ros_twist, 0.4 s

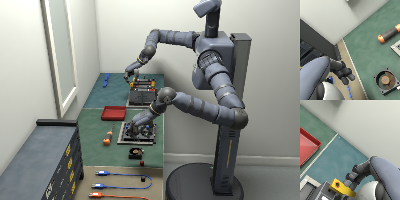R 490 -78 135, 1 1 -100, 100 0 1, 13, tips 15 33 124, 24 61 125, 7 61 125, -10 43 55, -22 42 51. L 400 532 150, 0 0 -100, -100 0 0, 42, tips 15 -19 124, 24 -75 126, 6 -75 125, -10 -41 66, -21 -39 59. Base. Camera 339 1644 874, 2 -89 -45, -100 -3 0

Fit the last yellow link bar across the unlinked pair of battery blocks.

right_twist: {linear: {x: -0.003, y: 0.000, z: -0.001}, angular: {x: 0.00, y: 0.00, z: 0.00}}
right_gripper: {position: 0.000}
right_thumb: {thumb_x: 0.000, thumb_y: 0.000, thumb_z: 0.000}
right_index: {index_x: 0.000, index_y: 0.000, index_z: 0.000}
right_middle: {middle_x: 0.000, middle_y: 0.000, middle_z: 0.000}
right_ring: {ring_x: 0.000, ring_y: 0.000, ring_z: 0.000}
right_little: {little_x: 0.000, little_y: 0.000, little_z: 0.000}
left_twist: {linear: {x: 0.000, y: 0.000, z: 0.000}, angular: {x: 0.00, y: 0.00, z: 0.00}}
left_gripper: {position: 0.042}
left_thumb: {thumb_x: 0.000, thumb_y: 0.000, thumb_z: 0.000}
left_index: {index_x: 0.000, index_y: 0.000, index_z: 0.000}
left_middle: {middle_x: 0.000, middle_y: 0.000, middle_z: 0.000}
left_ring: {ring_x: 0.000, ring_y: 0.000, ring_z: 0.000}
left_little: {little_x: 0.000, little_y: 0.000, little_z: 0.000}
cmd_vel: {linear: {x: 0.000, y: 0.000}, angular: {z: 0.000}}
